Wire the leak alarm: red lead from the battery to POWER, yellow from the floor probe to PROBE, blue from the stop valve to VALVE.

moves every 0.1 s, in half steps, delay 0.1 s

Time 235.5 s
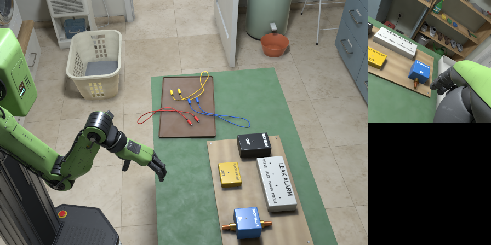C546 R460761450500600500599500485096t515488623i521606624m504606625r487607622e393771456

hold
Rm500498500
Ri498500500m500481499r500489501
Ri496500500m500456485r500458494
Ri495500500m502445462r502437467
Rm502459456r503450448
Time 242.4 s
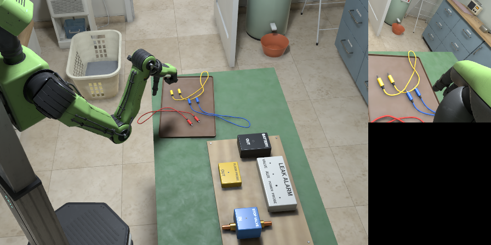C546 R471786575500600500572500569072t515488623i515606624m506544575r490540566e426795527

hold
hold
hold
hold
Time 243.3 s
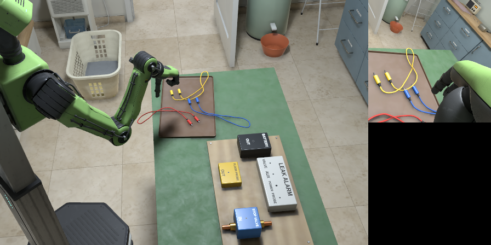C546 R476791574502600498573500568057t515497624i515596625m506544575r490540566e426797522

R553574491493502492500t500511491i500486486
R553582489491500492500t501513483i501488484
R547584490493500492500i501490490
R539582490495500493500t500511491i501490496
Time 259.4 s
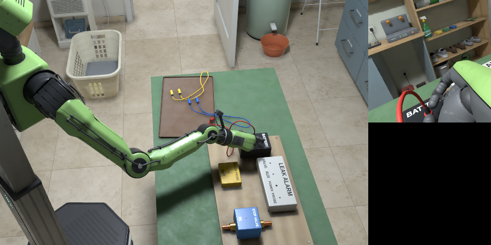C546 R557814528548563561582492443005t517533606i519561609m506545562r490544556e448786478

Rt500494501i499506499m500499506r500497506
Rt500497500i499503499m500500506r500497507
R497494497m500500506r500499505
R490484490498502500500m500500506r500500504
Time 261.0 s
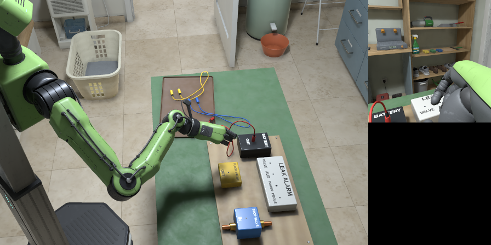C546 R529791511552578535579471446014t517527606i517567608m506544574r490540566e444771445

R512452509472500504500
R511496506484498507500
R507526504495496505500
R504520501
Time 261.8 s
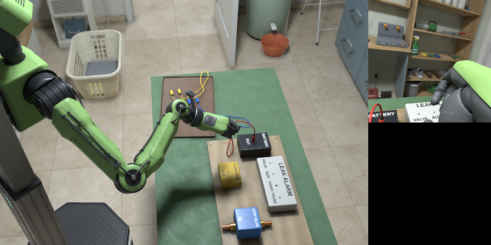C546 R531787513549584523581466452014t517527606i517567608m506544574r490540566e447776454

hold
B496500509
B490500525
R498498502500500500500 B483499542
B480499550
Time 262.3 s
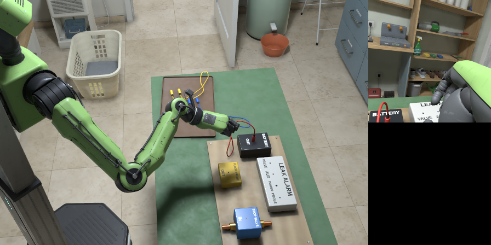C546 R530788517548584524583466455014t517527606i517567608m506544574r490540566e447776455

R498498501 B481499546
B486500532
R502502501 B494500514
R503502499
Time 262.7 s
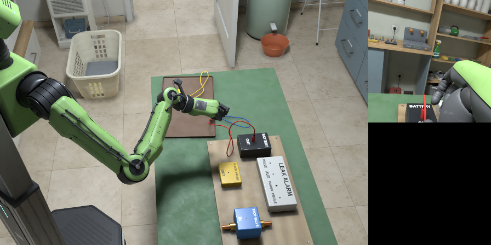C546 R522787535544584531588466466014t517527606i517567608m506544574r490540566e449776464

hold
hold
R498498499
hold
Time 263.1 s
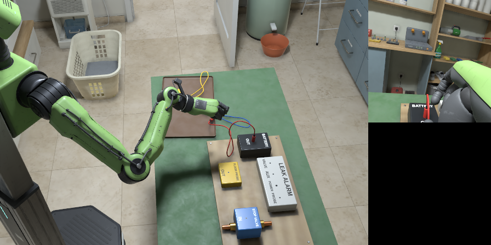C546 R522788536544584531588466467014t517527606i517567608m506544574r490540566e449776463

hold
hold
R498510516500498506500i500499500
R495520535497496512500
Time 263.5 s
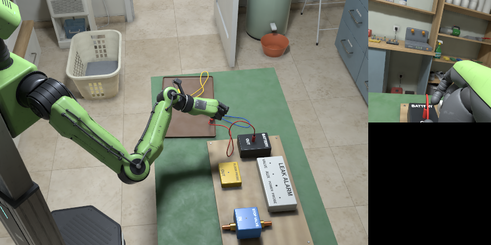C546 R522787536544584531588466466014t517527606i517567608m506544574r490540566e449776463

R495530550496494516500
R494538558495492519500
R494548564491490522500
R493554568490486524500
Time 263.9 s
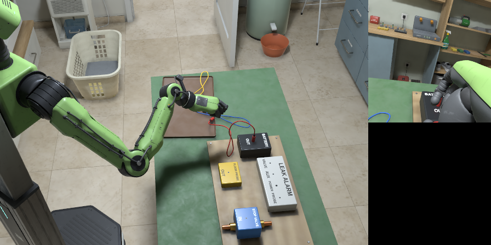C546 R521794545533590530593476471013t517527606i517567608m506544574r490540566e447784478

R493560568489484523500
R494564564487482523500
R494564554486482518500
R496560543489482513500
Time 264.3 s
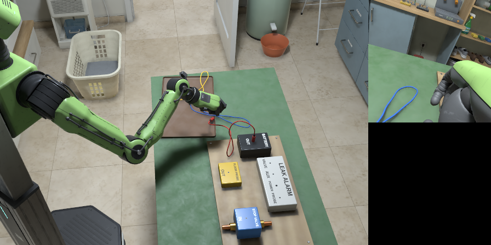C546 R518807560513596524598491484013t517527606i517567608m506544574r490540566e444789497

R496556531492484510500
R498550523495490507500
R499544514498494506500
R499534508
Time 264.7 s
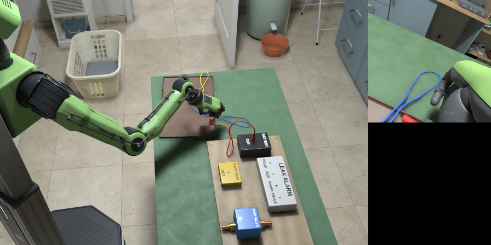C546 R517820567502598518600499495013t517527606i517567608m506544574r490540566e442789506

R499520502
hold
hold
hold
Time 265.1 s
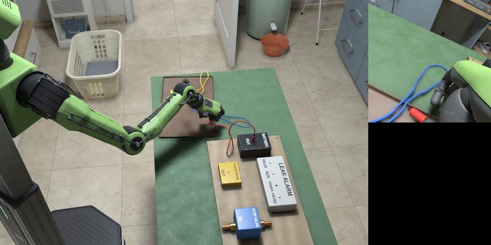C546 R517825568500598518600500497013t517527606i517567608m506544574r490540566e441790507

hold
R502510505498494499500
R503522508496490499500
R503528508498492499500
R502528505500494500500
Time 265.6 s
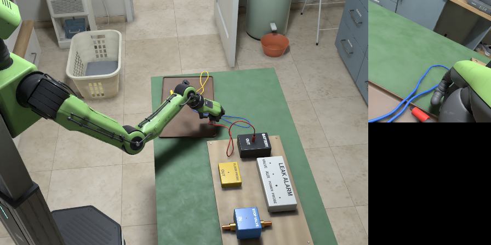C546 R518827569500599516600500501013t517527606i517567608m506544574r490540566e441790508

R499522502
R500516500
R501508498
R500502500
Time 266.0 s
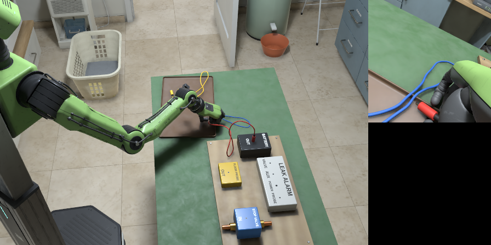C546 R518833569500599516600500503013t517527606i517567608m506544574r490540566e440790508

hold
Ri500501500
Rt501504500i501496500
Rt501505500i501495500
hold
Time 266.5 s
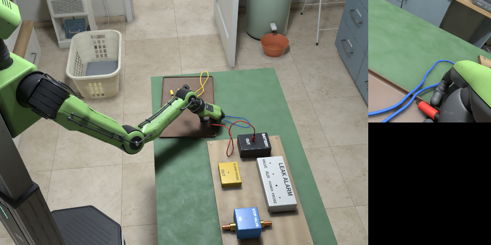C546 R518833569500599516600500503011t517529607i518565608m506544574r490540566e440790508

Ri500495500
Rt500502500i500495500
Ri500495500
Ri500499500
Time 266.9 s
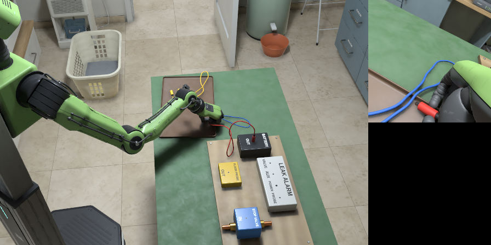C546 R518833569500599516600500503004t518532607i518559608m506544574r490540566e440790508

Rt501506496i502494496m500500499r500500499
Rt502514491i503487491m500500497r500500497
Rt502521487i504480486
Ri504481488m500500497r500500497
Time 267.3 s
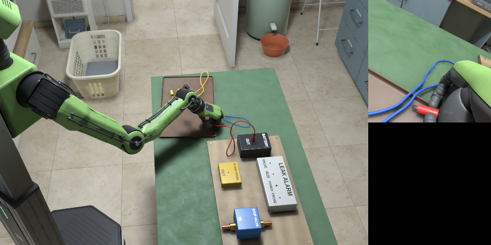C546 R518833569500599516600500503000t518535604i519557607m506544572r490541564e440790508

Rm500500497r500500497
Rt503516491i504483490m500500497
Ri504483489m500500497r500500497
Rm500500497
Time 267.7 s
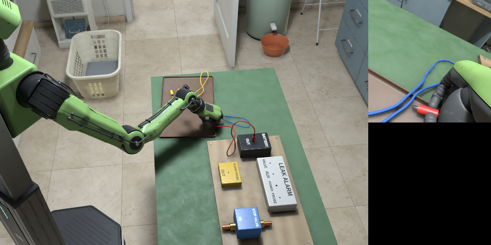C546 R518833569500599516600500503000t517536605i519556608m507544568r490541561e440790508

Rm500500497r500501497
hold
Rm500500497r500501498
hold
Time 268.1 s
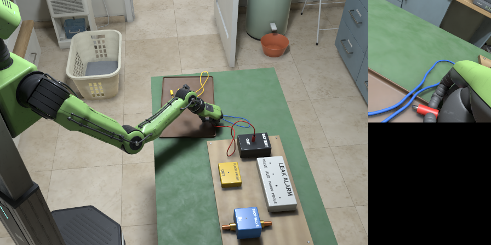C546 R518833569500599516600500503000t518536605i519556608m507544564r490542557e440790508

R500496500t502516490m500501498r500501499
R501486498498500499500
R502472494
R508458486497502497500
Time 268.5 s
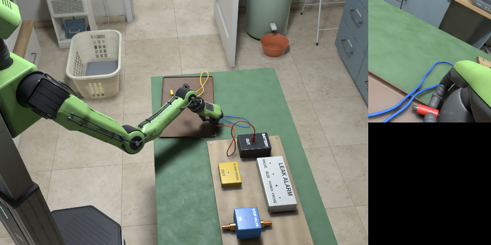C546 R518831569500599516600500503000t518536605i519556608m507545562r490543556e440790508

R514450475494502493500
R524442460487496490500
R532440446479490487500
R538442436476488484500t502515492i503485490r500501499
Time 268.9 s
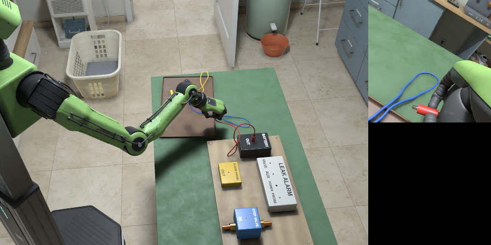C546 R522819562506599508600494505000t518536605i519556608m507545562r490543556e443788505

R541450430472486485500t501510494i502489493m500501499r500501498
R541456430470484484500t501508496i502491495r500501499
R538462431469484486500
R537466433469484486500t501509495i502490494m500500501
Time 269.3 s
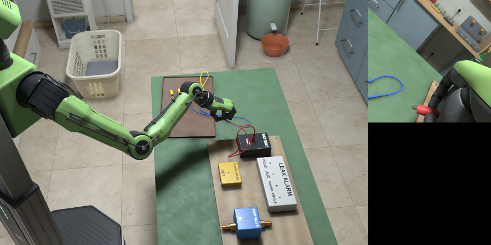C546 R532809546518598489597484518001t517535605i519556608m507546562r490544555e449784496

R539470434469484486500t501510495
R539472434468484488500t502511494i502489493m500499501
R537476433468486488500i503488493
R536480435468486488500t502515492i503486491
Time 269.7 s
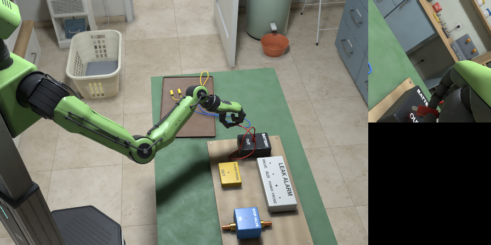C546 R541802531530590469592481534001t517535605i519556608m507545563r490544555e452780487

R536480435468484488500i503485491
R539482434468484489500
R539486434468486489500t503517490i504483489
R540488432468486489500t503520488i504481487
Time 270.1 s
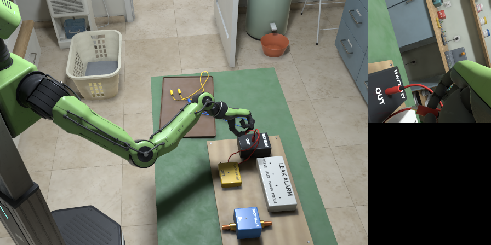C546 R550798516542578453586484549000t517535606i519556608m507545563r490544555e455775479

R539490427468486489500t503521486i504480485
R543492424467486491500
R544496421467486491500t503521487
R548504416469486492500
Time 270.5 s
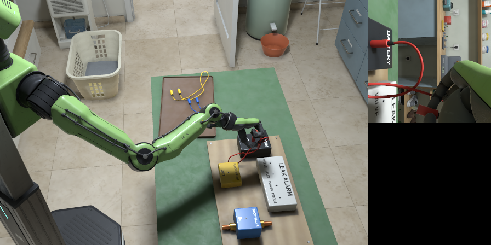C546 R559795499552561441579492561000t517535606i519556608m507545563r490544555e456770471

R549514414470486495500
R545524419477490498500t503520488i504481487
R539532429486494499500t504522486i505479485
R529540449
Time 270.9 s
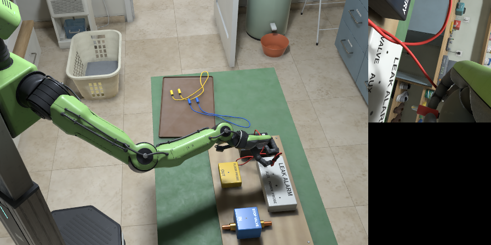C546 R570799481559547435573502568000t517535606i519556608m507545563r490544555e457767467

R520544467499498502500
R512540481501498503500
R503534493
R501520498
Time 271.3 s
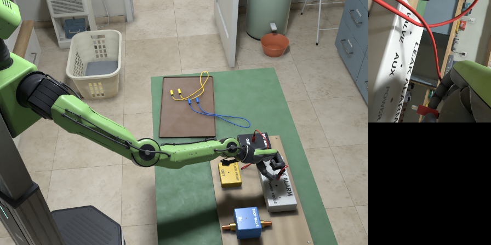C546 R574808475560548436572504570000t517535606i519556608m507545563r490544555e459767473

R500506500500500500500
hold
hold
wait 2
R498510499499494497500
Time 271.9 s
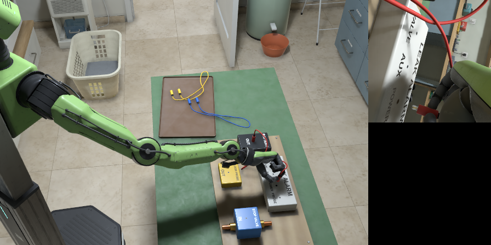C546 R574810474560548436571504570000t517535606i519556608m507545563r490544555e459767474

R497518501500488496500
R497518501500490496500
R500514500499492497500
R500512500
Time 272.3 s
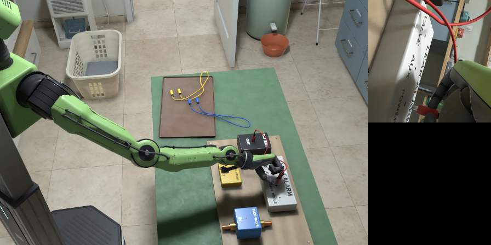C546 R574813474565546440567503575000t517535606i519556608m507545563r490544555e458768473

R499508502
R499506502500498500500
R500506500
R500506500
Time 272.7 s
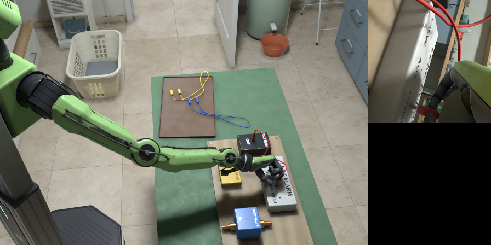C546 R574815475567545441565503576000t517535606i519556608m507545563r490544555e458769474

R498506499
R496508500500498500500
R496512500
hold
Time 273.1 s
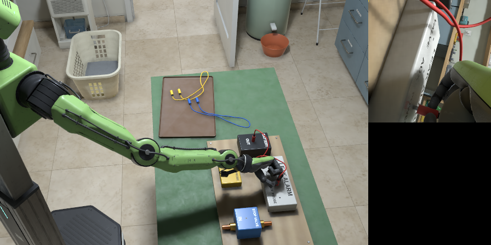C546 R574816475568545442564502577000t517536606i519556608m507545563r490544555e458769475

hold
R496510499500498500500
R494512500
R494514498
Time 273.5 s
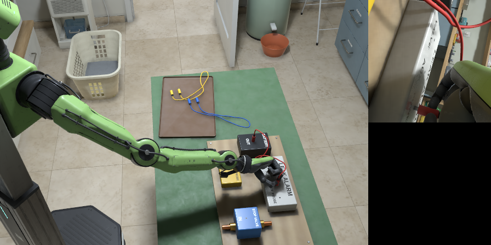C546 R574816475569545443563502577000t516536606i518556608m507545563r490544555e458769475

R497518497499500502500
R497524497
R497526497
R497526497
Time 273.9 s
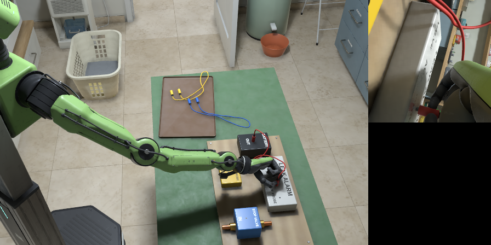C546 R574817475569545443563501578000t516536606i518556609m507545563r490544555e458769475

hold
R500518496499500502500
hold
hold
